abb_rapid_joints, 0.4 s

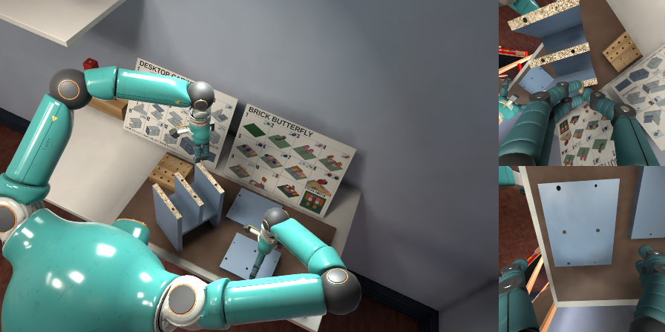R joints 117 91 -123 127 -87 59 -128, 355 -327 100, 0 0 -100, 100 1 0, 126, tips 0 -87 138, 12 86 139, -12 86 139. L joints 142 33 -107 77 -41 80 103, 449 -34 333, -3 -3 -100, 72 69 -5, 0, tips 0 8 145, 12 -9 147, -12 -3 145. Torso joints 468. Base. Camera -193 -351 1284, 58 14 -80, 41 -90 13
T_ROB_R: MoveAbsJ [116.8,90.6,-122.9,126.9,-87.1,59.2,-127.9], vmax, fine, tool0;
T_ROB_R: g_MoveTo 126.1;
T_ROB_R: Set_thumb [0.0,-87.4,137.8];
T_ROB_R: Set_index [11.5,86.2,139.0];
T_ROB_R: Set_middle [-11.5,86.3,139.0];
T_ROB_L: MoveAbsJ [141.7,33.3,-107.3,77.2,-40.8,79.5,103.4], vmax, fine, tool0;
T_ROB_L: g_MoveTo 0.0;
T_ROB_L: Set_thumb [0.0,8.3,144.7];
T_ROB_L: Set_index [11.5,-8.6,146.8];
T_ROB_L: Set_middle [-11.5,-3.2,144.9];
Set_torso [467.6];
Set_base [0.0,0.0,0.0];

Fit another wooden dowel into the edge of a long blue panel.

T_ROB_R: MoveAbsJ [116.8,90.5,-122.9,126.9,-87.1,59.2,-127.9], vmax, fine, tool0;
T_ROB_R: Set_thumb [0.0,-87.3,137.9];
T_ROB_R: Set_index [11.5,85.6,139.4];
T_ROB_R: Set_middle [-11.5,86.4,138.9];
T_ROB_L: MoveAbsJ [143.2,22.1,-108.1,68.0,-35.8,78.5,122.1], vmax, fine, tool0;
T_ROB_L: Set_thumb [0.0,3.7,142.8];
T_ROB_L: Set_index [11.5,-1.8,143.9];
T_ROB_L: Set_middle [-11.5,-3.4,144.7];
Set_base [0.1,0.0,0.0];
